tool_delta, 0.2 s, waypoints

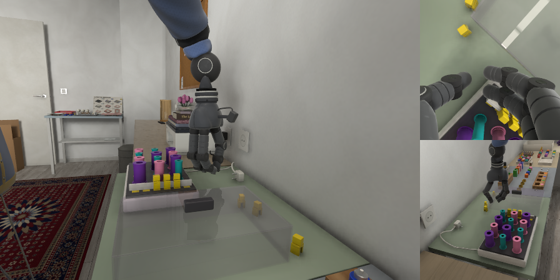R 3 188 580, 6 100 -2, -56 2 -83, 17, tips 0 -39 176, 15 0 171, -15 0 171. Base. Camera 301, 1 18 98, 100 -4 0

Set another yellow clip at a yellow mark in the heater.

R509492507501501519499t500499501i500499499m500500500 B500500500
